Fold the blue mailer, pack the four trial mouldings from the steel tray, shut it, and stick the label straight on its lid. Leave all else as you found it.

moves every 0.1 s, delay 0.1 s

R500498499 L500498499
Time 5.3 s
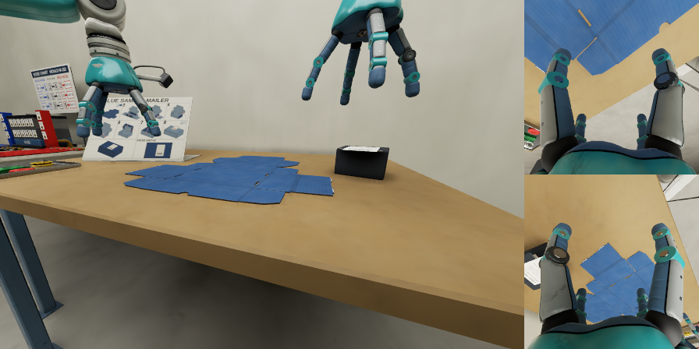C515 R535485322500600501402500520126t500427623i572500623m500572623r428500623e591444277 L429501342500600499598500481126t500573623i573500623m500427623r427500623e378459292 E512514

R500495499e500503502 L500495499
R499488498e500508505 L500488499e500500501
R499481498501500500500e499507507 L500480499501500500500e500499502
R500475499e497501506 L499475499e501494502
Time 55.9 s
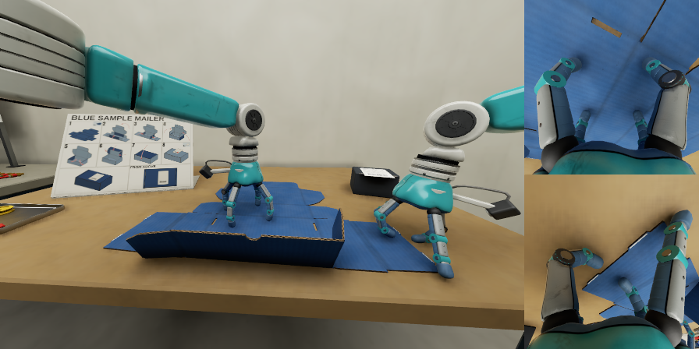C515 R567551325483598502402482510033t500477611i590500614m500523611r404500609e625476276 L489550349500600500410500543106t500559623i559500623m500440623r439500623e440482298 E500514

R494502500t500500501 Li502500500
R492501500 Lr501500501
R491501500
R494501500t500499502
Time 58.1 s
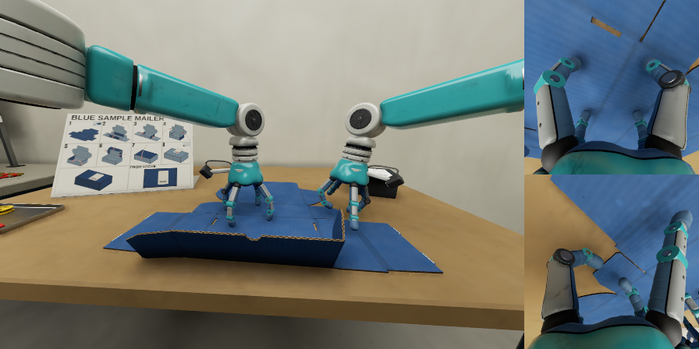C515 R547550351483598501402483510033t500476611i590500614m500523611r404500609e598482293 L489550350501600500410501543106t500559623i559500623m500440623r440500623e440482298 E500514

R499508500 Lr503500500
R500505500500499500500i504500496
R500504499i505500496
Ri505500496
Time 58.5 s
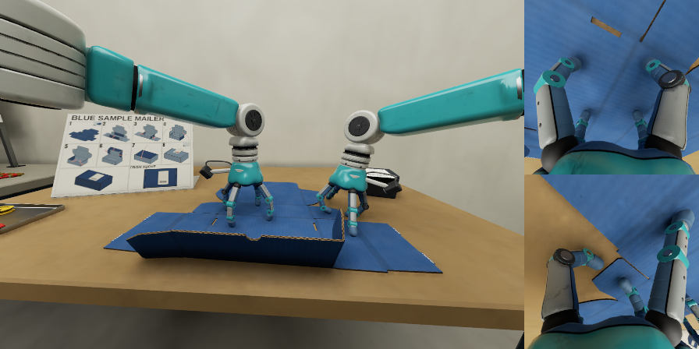C515 R546551351483598501402483510032t500478610i592500613m500523611r404500609e598483294 L489550350501600500410501543106t500559623i559500623m500440623r441500623e440482298 E500514

Rt500499502i505500496
R500503499500500500500i504500496
R499503499t500498503i502500498
R496502500
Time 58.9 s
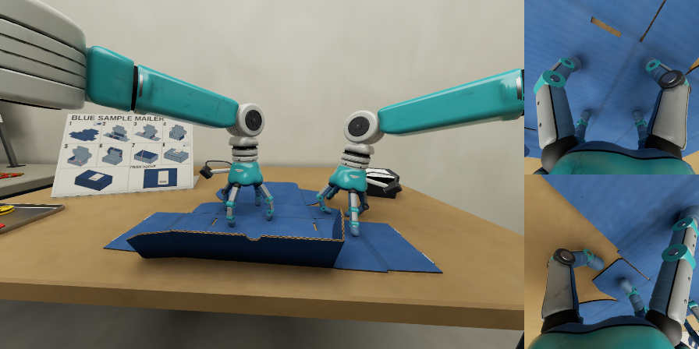C515 R546551351483599502402483510032t500478610i595500610m500523611r404500609e598483294 L489550350501600500410501543106t500559623i559500623m500440623r441500623e440482298 E500514

R493502500t500498504i502500498 Lr502500501
R491502500t500498504 Lm500503500
R491502500 Li503500501
Rt500497503
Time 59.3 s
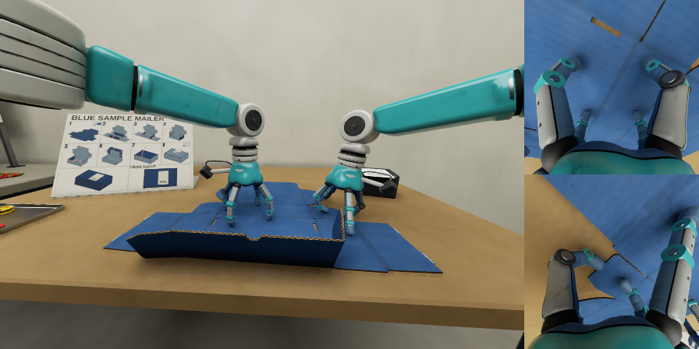C514 R544551351484599502402484510033t500477611i595500610m500523611r404500609e596483294 L489550350500600500410500543105t500560623i559500623m500441623r441500623e440482298 E500514

R496503499 Lm500502500
hold
Li504500500
R497503499 Lr502500500
R497500499500500505500t500500502 Li504500499m500500501
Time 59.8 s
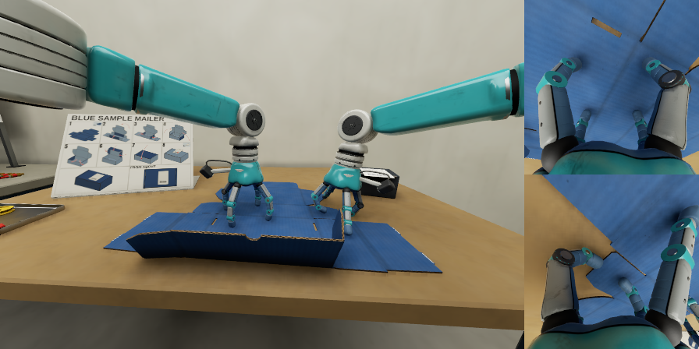C514 R544551351484599502402484510034t500476611i595500610m500523611r404500609e595483295 L489549350500600500410500543104t500560623i559500624m500442623r441500623e440482298 E500514

R497498499500500508500
R497498499500500506500 Lm500499500
R497500499500500503500 Lr501500501
Rt500503500
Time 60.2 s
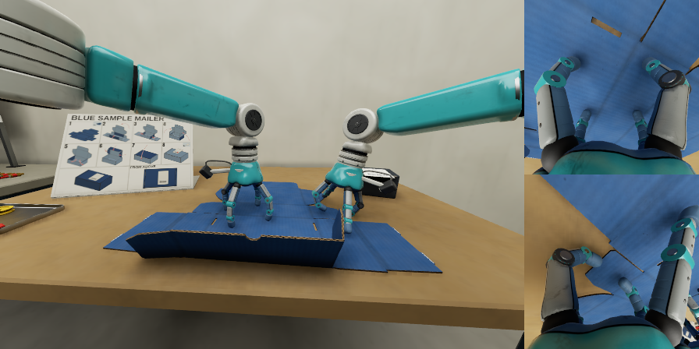C515 R543550351477597502403477510036t500474613i595500610m500523611r404500609e598483293 L489550349501600500410501543104t500560623i561500623m500442623r441500623e440482298 E500514

Li502500500
R497500499500500502500t500504499 Lm500498501
R497497499501500509500 Li501500500
R498493499501500515500t500505498e517505493 Lm500498500
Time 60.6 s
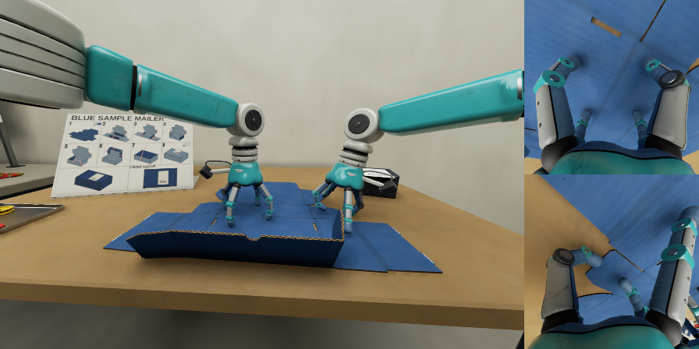C515 R543549351475597503404475510036t500474613i595500610m500523611r404500609e600484292 L489550350501600500410500543104t500559623i561500623m500442623r441500623e440482298 E500514

R498494499501500511500t500506497
Lm500497500
R496497499500499502500t500507496 Li499500500
hold
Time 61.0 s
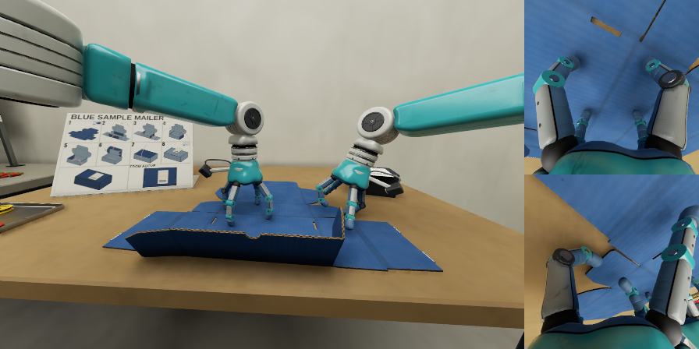C515 R543547351464593504407464509035t500475613i595500609m500523611r404500609e603484291 L489549350501600500410501543105t500559623i561500623m500441623r441500624e439481299 E500514

Rt500507496 Lm500497500
R495498500500500502500 Lr500500499
R495494500501500509500
R495490499501500514500t500507497 Li498500501m500497500
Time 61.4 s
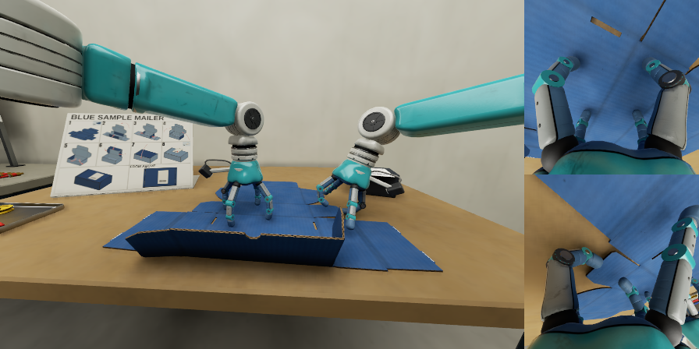C515 R543547351462592504408462509034t500476611i595500609m500523611r404500609e605485290 L489549350501600500410501543106t500560623i561500623m500440623r441500623e439481299 E500514

R496492499501500511500
Li497500501
Lr499500501
Rt500504499 Li496500501
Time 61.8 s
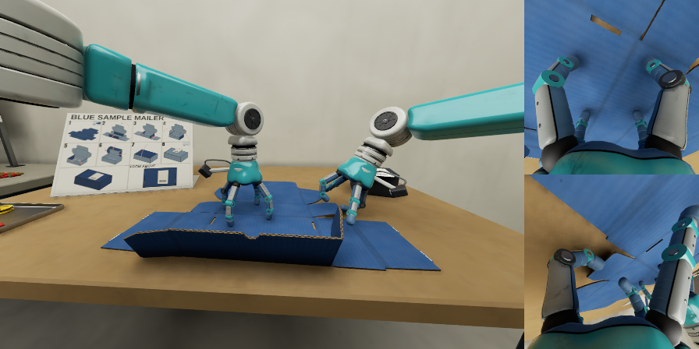C515 R543545351451587505413451509032t500478610i595500609m500523611r404500609e608487288 L489549350501600500410501543107t500560623i561500623m500440623r441500623e439481299 E500514

R494498499500499502500
R491493499501499509500t500503500 Lm500499500
R489488499502499514500 Li495500501
R495491499501500510500t500498502
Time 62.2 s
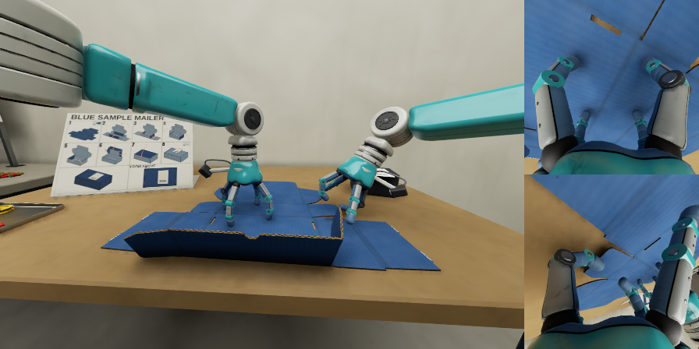C515 R540542351442581505419442507029t500481609i596500609m500523611r404500609e609489287 L489549349501600500410501543107t500560623i561500623m500440623r441500623e439481299 E500514

R499495500t500496502 Li494500501
hold
Lm500500501r499500500
R500498500t500499500 Li493500501
